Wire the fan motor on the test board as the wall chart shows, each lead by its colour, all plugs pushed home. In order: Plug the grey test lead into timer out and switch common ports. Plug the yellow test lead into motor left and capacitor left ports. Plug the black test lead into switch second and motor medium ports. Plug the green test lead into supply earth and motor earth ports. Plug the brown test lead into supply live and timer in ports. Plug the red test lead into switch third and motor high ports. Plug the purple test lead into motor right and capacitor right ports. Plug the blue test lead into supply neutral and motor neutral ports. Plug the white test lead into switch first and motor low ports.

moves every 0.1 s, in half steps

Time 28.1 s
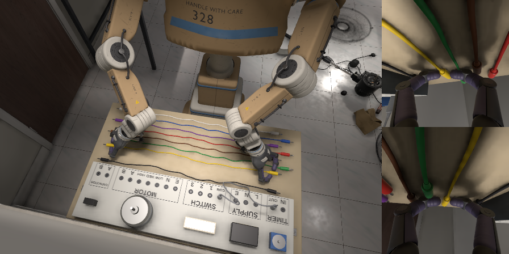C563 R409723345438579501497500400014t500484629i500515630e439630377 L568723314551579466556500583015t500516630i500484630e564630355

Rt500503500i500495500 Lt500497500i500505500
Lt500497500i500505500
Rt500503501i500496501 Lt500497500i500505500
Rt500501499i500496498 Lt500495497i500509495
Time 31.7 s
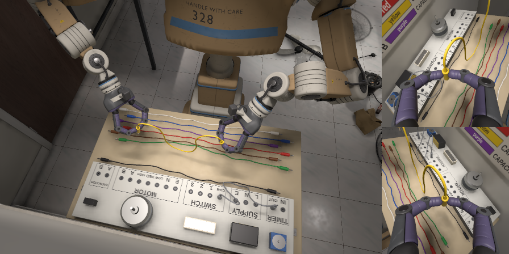C563 R453668333542569441429485431007t500487630i500510630e387609417 L514667321438568461464519591007t500513630i500489630e604643355

R543480480494510483500t500511493i500484490e516588482 L448482501502488518500e454528509
R540482480495508485500t500509494i500487492e525602482 L449480499502488518500t500481486i500527478e462518506
R543480477495510485500i500486492e540610474 L445478501503490517500i500528478e461514507
R557474471494512480500i500487492e569624461 L428476501504488520500t500482487i500526480e448514509
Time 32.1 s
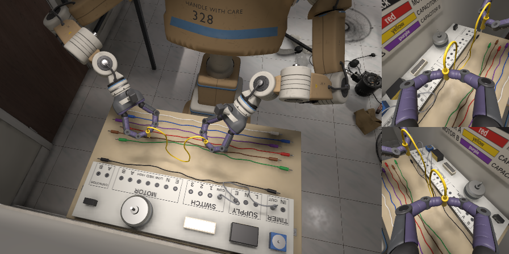C563 R462664328546561436423492437007t500487630i500510630e393630413 L501663320433561458454511588007t500513630i500489630e595647357

R567472466493514478500t500510494i500485491e593624453 L415472500504486523500t500484489i500524483e430526520
R550480475497512483500t500512492i500482488e575584463 L436480501503488517500t500482487i500526480e443526521
R524488492t500514491i500480486e536532482 L476490502t500481485i500528477e475514512
Rt500512492i500482488
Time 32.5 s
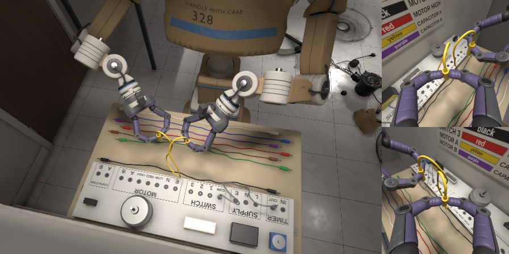C563 R470661324548556432419499442007t500487630i500510630e406648406 L490660319431556455448505585007t500513630i500490630e584651360

R504494501t500509494i500487492 Lt500484489i500524483
Lt500487492i500519488
Lt500490494i500515491
hold
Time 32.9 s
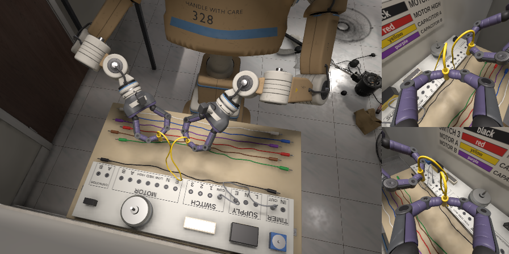C563 R470661324548556432419498442007t500487630i500510630e407648406 L490660319431556455448505585007t500513631i500490631e584652360

B501499500
B501492500
B500479500
L496496504500500500500 B500465499
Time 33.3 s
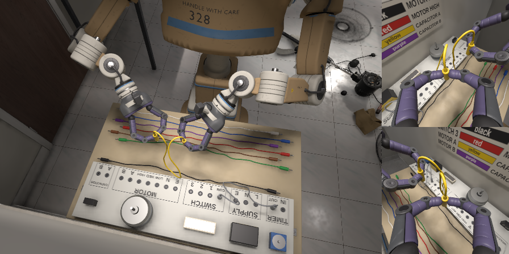C563 R466661324547556432419498442007t500487630i500510630e402648407 L486660320430556455448504585007t500513631i500490631e580652361

B501453499
B501445499
B501440499
B501440499
